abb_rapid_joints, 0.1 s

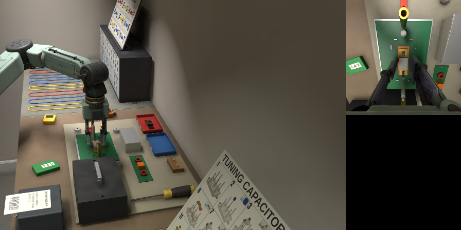R joints -69 100 80 125 -104 -92 33, 609 34 79, 0 0 -100, 100 0 0, 33. Torso joints 618. Base. Camera 473 -1078 750, 31 84 -45, 95 -31 7
MoveAbsJ [-69.1,100.0,80.5,125.1,-103.7,-91.8,32.9], vmax, fine, tool0;
g_MoveTo 33.4;
Set_torso [618.2];
Set_base [0.0,0.0,0.0];

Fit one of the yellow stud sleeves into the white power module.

MoveAbsJ [-69.0,102.5,75.1,121.9,-108.7,-95.5,35.0], vmax, fine, tool0;
g_MoveTo 26.4;
Set_torso [617.3];
Set_base [0.1,0.0,0.0];
